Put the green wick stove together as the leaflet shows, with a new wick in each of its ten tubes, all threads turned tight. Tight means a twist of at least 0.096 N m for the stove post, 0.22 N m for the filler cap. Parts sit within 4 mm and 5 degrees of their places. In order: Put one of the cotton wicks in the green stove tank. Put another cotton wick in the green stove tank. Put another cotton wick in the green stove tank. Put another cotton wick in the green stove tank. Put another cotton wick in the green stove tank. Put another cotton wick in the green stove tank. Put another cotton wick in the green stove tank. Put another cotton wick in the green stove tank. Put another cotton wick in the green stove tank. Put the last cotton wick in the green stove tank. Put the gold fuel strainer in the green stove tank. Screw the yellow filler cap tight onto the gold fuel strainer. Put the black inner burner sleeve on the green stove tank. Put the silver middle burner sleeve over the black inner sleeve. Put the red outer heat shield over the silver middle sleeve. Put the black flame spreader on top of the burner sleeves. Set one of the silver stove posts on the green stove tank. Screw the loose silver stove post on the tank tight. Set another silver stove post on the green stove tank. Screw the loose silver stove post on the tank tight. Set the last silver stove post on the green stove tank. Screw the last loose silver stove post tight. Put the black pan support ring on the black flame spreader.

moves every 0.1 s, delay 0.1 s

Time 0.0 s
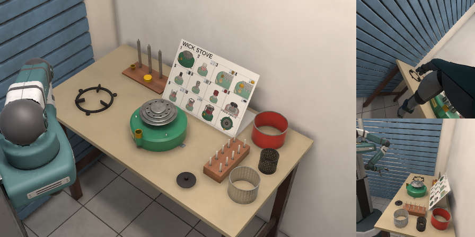C545 R391814514489588547487452587096t515488623i521606624m504606625e393717525

hold
Rm500498500
Ri498500500m500481499
Ri496500500m500456485
Ri495500500m501444462
Rm502458456
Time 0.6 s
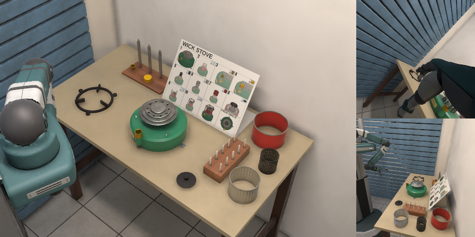C545 R391814514489588547487452587076t515488623i517605624m505553601e393717525

Ri498500500m502481468
hold
Rm501498493
Rt500501500i499499500m500500495
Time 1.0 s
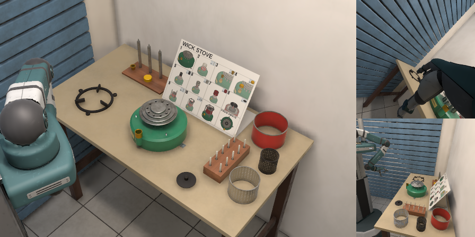C545 R391814514489588547487452587071t515488623i516605624m506543578e393717525

R500501505t500511501i499489501
R501503514499501500500t500514501
R502504526497502499500t500515501i500485501
R504504537496503499500t500513500i500487500
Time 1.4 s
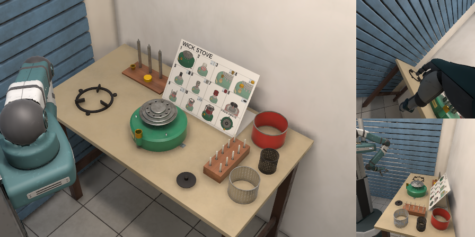C545 R391815519490589545488454588052t515501624i515593625m506544574e394713526

R507503546495505499500t500513500i500487500
R510500552494506499500t500513500i500489500
R515496553494506499500t500512500i500488500
R519492553495507499500t500510500i500488500
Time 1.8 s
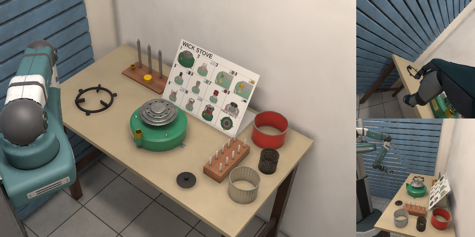C545 R395816539494592539495461592029t515516624i515577625m506544574e400698530

R524489550495507499500t500509500i500488500
R528486548494508499500t500509500i500490500
R532483544495508499500t500509500i500495500
R535481540495508500500t500500499
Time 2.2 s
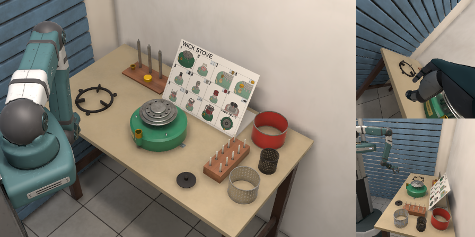C545 R406811559499595533504467594012t515527625i515565626m506544574e410683530

R538479536495508500500t501509498i502488497m500500498
R542477533496509500500t500501500i500499500m500499500
R545476528496509500500t501511498i502490497m500500499
R546476524496509500500t502519494i503484494m500500497
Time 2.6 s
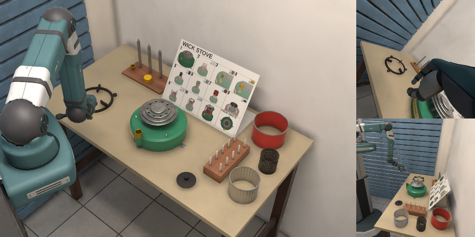C545 R423802573502596527516473595004t516532624i516559624m506543574e420671527

R548476519496509500500t500502500i500498500m500501500
R549475516497509500500t499493502i498510503m500500502
R551474511497509500500
R552474508497509500500
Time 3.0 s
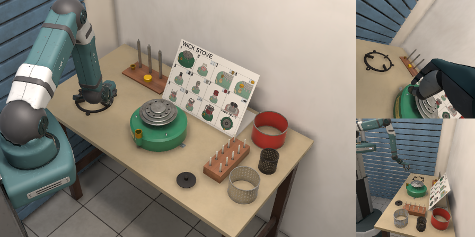C545 R442792580505598521528478593004t516533624i516561625m506544574e430661521

R552475504497509500500
R552476500497509501500
R552475496497510501500
R552476493497510501500
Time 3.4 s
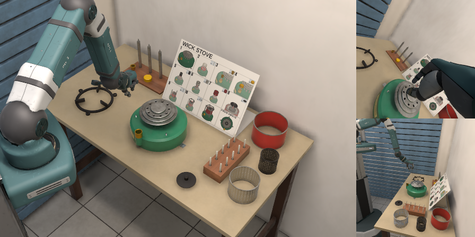C545 R466780580506599516543483589007t515531624i516563625m506544575e439653514

R552476490498509500500
R552476487498509500500
R551477483498510501500
R551478481498510501500
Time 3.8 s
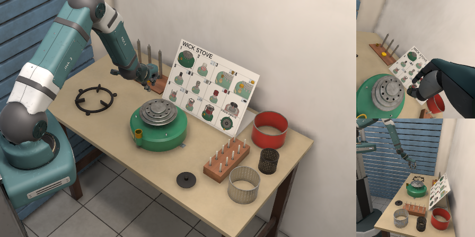C545 R486771574506599512555486583007t515531624i516563625m506544575e446647507

R550478479498509501500
R548479476498509501500
R547479473498509501500
R546479470498510501500
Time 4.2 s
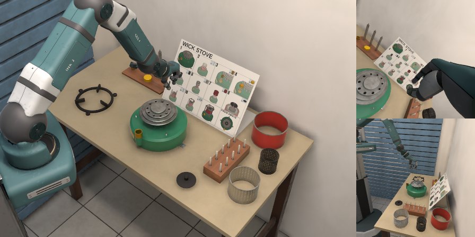C545 R503763566506599509564489576007t515531624i516563625m506544575e452642498

R545480468498510501500
R544481466499509501500
R542482464499509500500
R540482462499509501500
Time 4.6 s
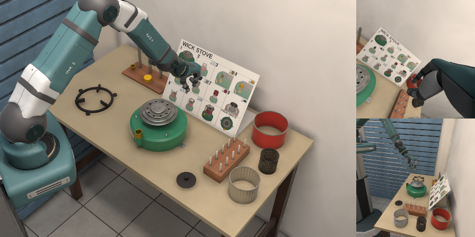C545 R521755552506600506574491567007t515531624i516563625m506544575e457638489

R537483462499509501500
R533484464499508501500
R527487469499507501500
R520491476499505501500
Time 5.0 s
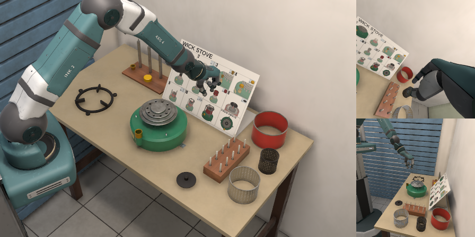C545 R534749538505600504582493557007t515531624i516563625m506544575e460635481

R512495484499503500500
hold
hold
hold
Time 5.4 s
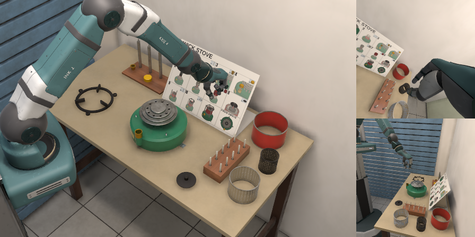C545 R537748534505600503583494555007t515531624i516563625m506544575e461634480

hold
R501502499
R500506500e500506500
R500511500e500512500
R500515500e499516499
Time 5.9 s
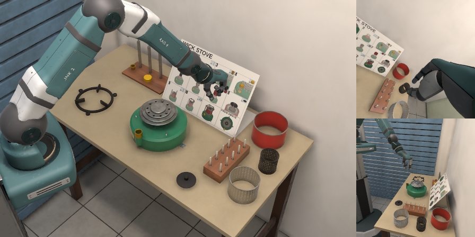C545 R537750534505600503583494555007t515531624i516563625m506544575e461636480

R500518500e500519500
R500522500e501522500
R500526500e502524501
R500527500e502524501
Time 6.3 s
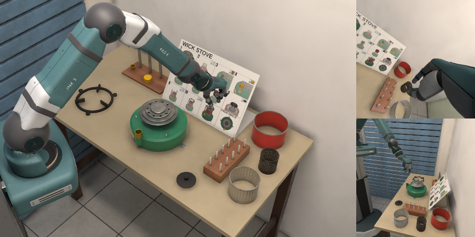C545 R537759534505600503583494555007t515531624i516563625m506544575e461645480

R500523500e501523501
R500522500e500522500
R500522500e500522500
R500521500e500521500
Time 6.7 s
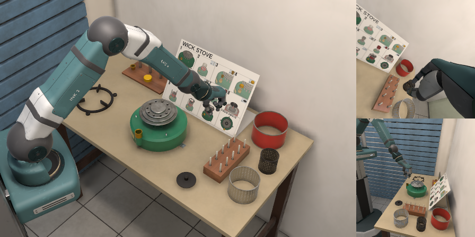C545 R537769534505600503583494555007t515531624i516563625m506544575e461655480

R500521500e500521500
R500520500e500521500
R500520500e500521500
R500521500e500521500
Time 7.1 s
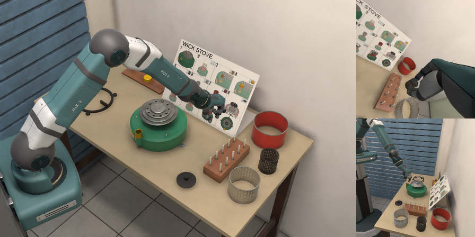C545 R537779534505600503583494555007t515531624i516563625m506544575e461663480

R500522500e500521500
R500521500e500521500
R500520500e499520500
R500519500e499520499
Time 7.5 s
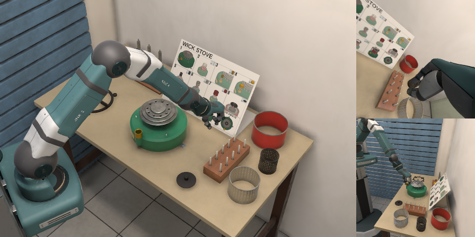C545 R537786534505600503583494555007t515531624i516563625m506544575e461672480

R500521500e500521500
R500521500e500521500
R500521500e500521500
R500521499e500521500
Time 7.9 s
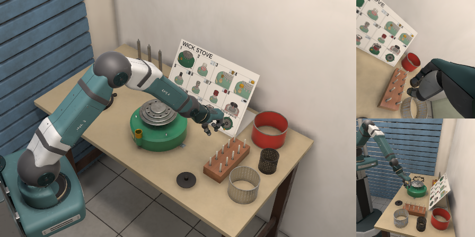C545 R537795534505600503583494555007t515531624i516563625m506544575e461681480

R500520499e500521500
R500520500e500521500
R500521500e500521500
R500521500e500521500
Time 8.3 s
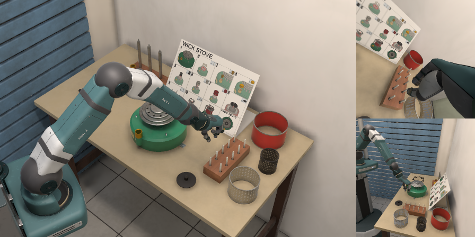C545 R537805534505600503583494555007t515531624i516563625m506544575e461689480

R500521500e500521500
R500521500e500521500
R500521500e500521500
R500521500e500521500
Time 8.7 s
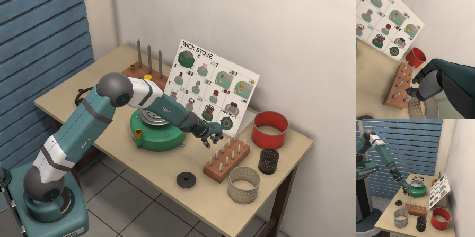C545 R537814534505600503583494555007t515531624i516563625m506544575e461698480

R500521500e500521500
R500519500e499520499
R500516500e498519498
R500511500e498514498
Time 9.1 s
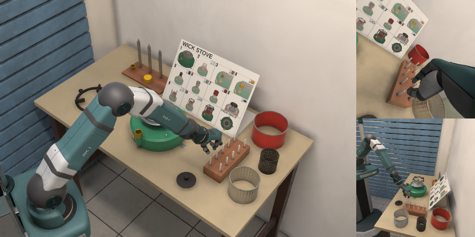C545 R537821534505600503583494555007t515531624i516563625m506544575e461707480

R500507500e499508499
hold
hold
hold
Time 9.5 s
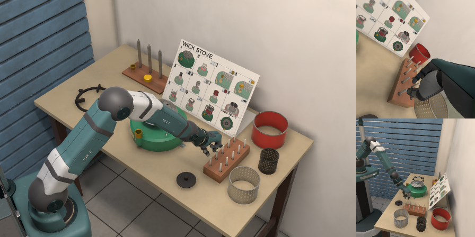C545 R537822534505600503583494555007t515531624i516563625m506544575e461709479

hold
R500506499
R499512499
R499515499
R499515499
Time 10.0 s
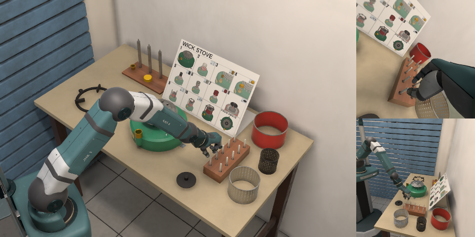C545 R537825534505600503583494555007t515531624i516563625m506544575e462710480

R500514499
R500511499
R500506500
R500502500
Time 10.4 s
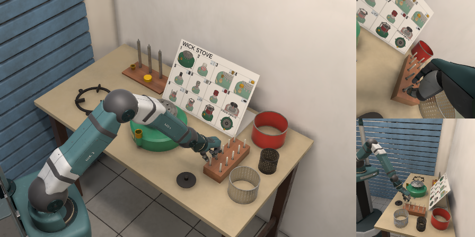C545 R537830534505600503583494555007t515531624i516563625m506544575e464713481

hold
Rt500504500i500496500
hold
Rt500504500i500495500
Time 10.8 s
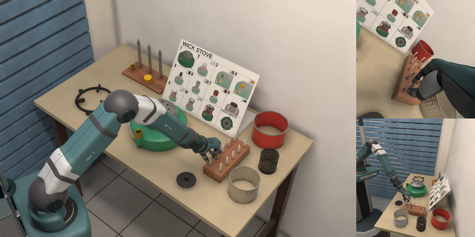C545 R537830534505600503583494555002t516534624i516560625m506544575e464713481

Rt500504500i501495500
Ri501495500
Rt500503500i501495500
Rt500499500i500498500
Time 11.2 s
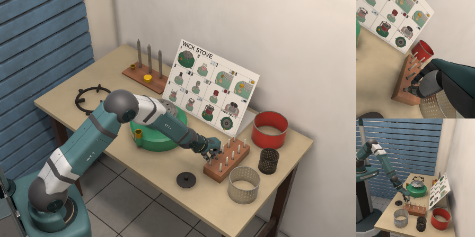C545 R537830534505600503583494555000t516536624i516556626m506544575e464713481

Rt500504499i500496498m500500499
R500499500t501507498i501493497m500500497
R500491500i501494498
R500482500t500508498i501494498m500500497
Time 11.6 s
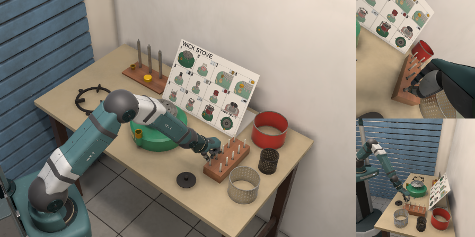C545 R537828534505600503583494555000t516537624i516555625m506544572e463712481

R500474500m500500497
R499470501i501493498m500500497
R495473506500499500500m500500497
R489478514500497500500
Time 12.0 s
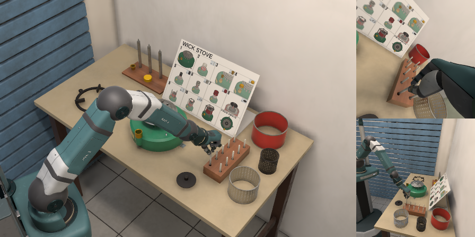C545 R536818535505600503583494556000t515537624i516555626m506544569e459706479

R482481526500494500500t501506498m500500497
R475482536500492501500
R470482542500491501500
R468482544500490500500t501507498m500500497
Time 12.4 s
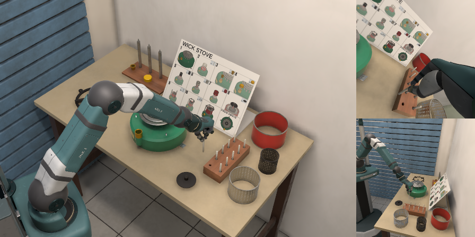C545 R527810548505600504577494564000t515537624i516554626m506544566e452703481

R468482544500490500500
R468483545500491500500
R468483545500491500500
R468483545500491500500
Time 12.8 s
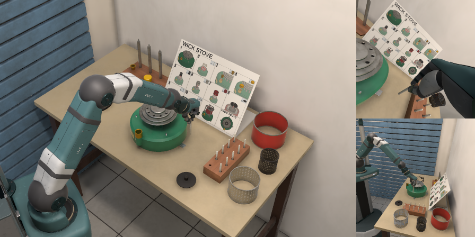C545 R513802568504600504566494575000t515537624i516554626m506544564e446702486

R467482545500491500500
R467483545501491500500
R467483544501491500500
R468483544500492500500
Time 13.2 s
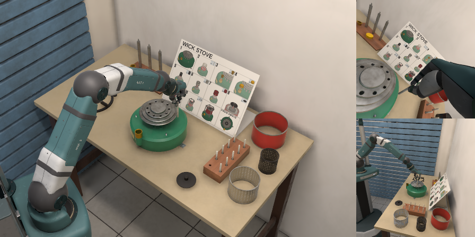C545 R500795586504600505556494583000t515537624i516554626m506544564e441703492

R469483543500492501500
R470487540500493500500
R476495532501494500500
R483504522501496500500
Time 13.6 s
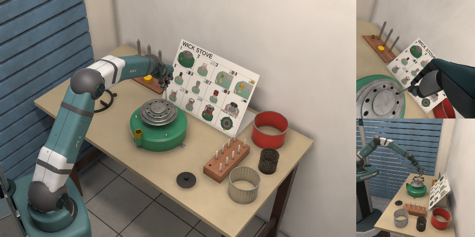C545 R490791600503600505548494587000t515537624i516554626m506544564e438707498

R491512511
R497514504
R499510500
hold
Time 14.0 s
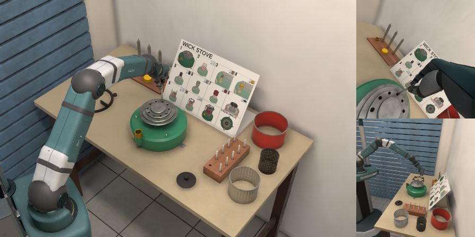C545 R488796602503600505547494588000t515537624i516554626m506544564e438709501

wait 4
R500500500
hold
hold
R500503501
R500507501
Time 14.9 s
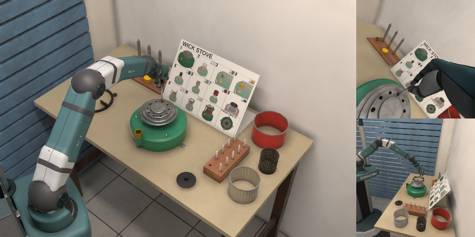C545 R488796603503600506547494588000t515537624i516554626m506544564e438710501

R500510501
R500511500
R500515499
R501520499
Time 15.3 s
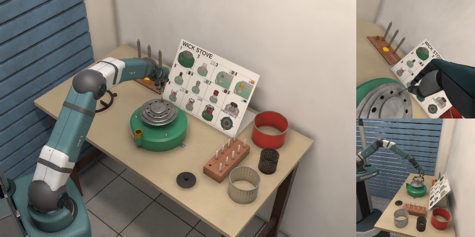C545 R488801603503600506547494588000t515537624i516554626m506544564e439711503

R501524500
R500525500
R500521499
R500516499t502505498i501495498m500501500
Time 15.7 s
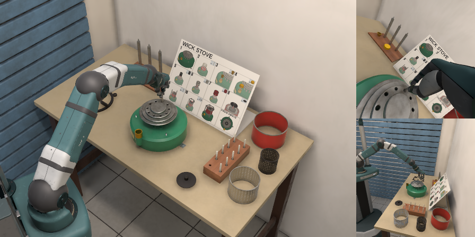C545 R488811603503600505547494588000t515537624i516554626m506544564e440715505

R500508500t500502499i500498499m500501500
Rt500499500i500501500m500499500
Rt500497500i500503500m500499500
R500500499t500495500i500505500
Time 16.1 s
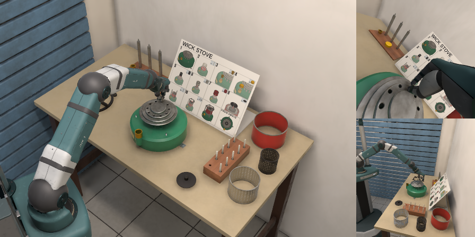C545 R488813603503600506547494588000t515535624i516556626m506544564e441716506

Rt500493500i499508500m500499503
Rt500496500i499506500m500500507
Rt499496501m500500507
R500499500t499496501m500500504
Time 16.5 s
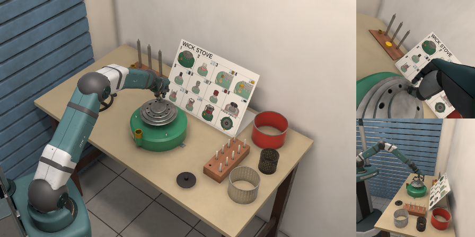C545 R488813603503600506547494588005t516533624i516563626m507543568e441716506

R500492500m500500502
R500485499t499496501m500500502
R502483496t500499500
R506488492500501500500t500501500m500500502
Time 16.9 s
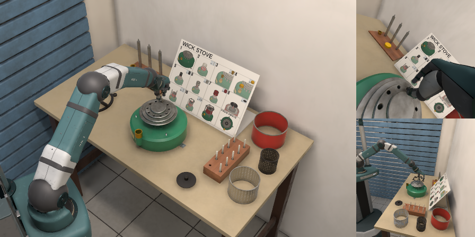C545 R488809602503600506547494588009t515529625i516563626m507543572e440714504

R515495481500504500500m500500502
R523500471500506500500
R530504461500507500500
R534507456500508500500
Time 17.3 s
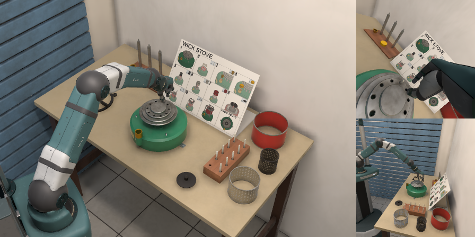C545 R495807594503600506552494585007t515530625i516563625m507543574e442710499

R536509454500509500500
R536509454500510500500
R536510453499510500500
R536510453499510500500
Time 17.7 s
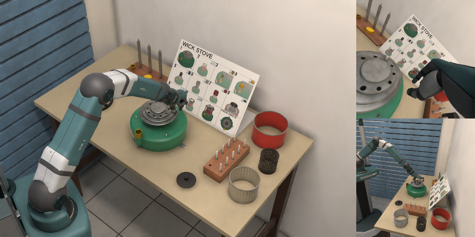C545 R509811575504600505563493577007t515530625i516563625m507543574e448707492

R536510453499510500500
R536510454500510500500
R536510453500510500500
R537510453500510500500
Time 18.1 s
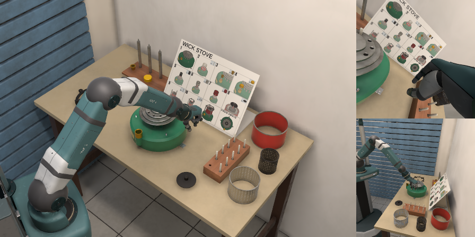C545 R525816554504600504575494566007t515530625i516563625m507543574e454707486

R537510453500510500500
R536510453500510500500
R534510455500510500500
R531509458500509500500
